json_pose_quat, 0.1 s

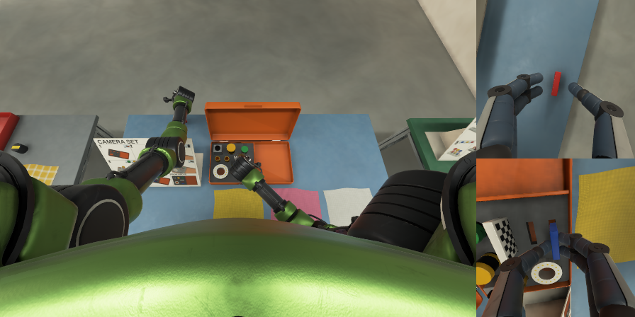R 346 -16 88, -9 -1 -100, -100 -2 9, 7, tips 0 -13 145, 12 11 146, -12 11 146. L 695 335 92, -6 37 -93, 99 16 0, 39, tips 0 29 145, 12 -28 147, -12 -28 147. Base. Head 0 69. Camera 90 1 953, 36 0 -93, 0 -100 0
{"right": {"position": [0.346, -0.016, 0.088], "rotation": [0.037, 0.713, -0.700, -0.029], "gripper": 0.007, "thumb": [0.000, -0.013, 0.145], "index": [0.012, 0.011, 0.146], "middle": [-0.012, 0.011, 0.146]}, "left": {"position": [0.695, 0.335, 0.092], "rotation": [0.147, -0.636, -0.748, -0.124], "gripper": 0.039, "thumb": [0.000, 0.029, 0.145], "index": [0.012, -0.028, 0.147], "middle": [-0.012, -0.028, 0.147]}, "base": [0.000, 0.000, 0.000], "head": [0.000, 1.199]}

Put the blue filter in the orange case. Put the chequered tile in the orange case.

{"right": {"position": [0.346, -0.017, 0.087], "rotation": [0.035, 0.714, -0.699, -0.028], "gripper": 0.000, "thumb": [0.000, 0.001, 0.139], "index": [0.012, -0.001, 0.141], "middle": [-0.012, -0.003, 0.140]}, "left": {"index": [0.012, -0.027, 0.147], "middle": [-0.012, -0.027, 0.147]}, "head": [0.000, 1.197]}
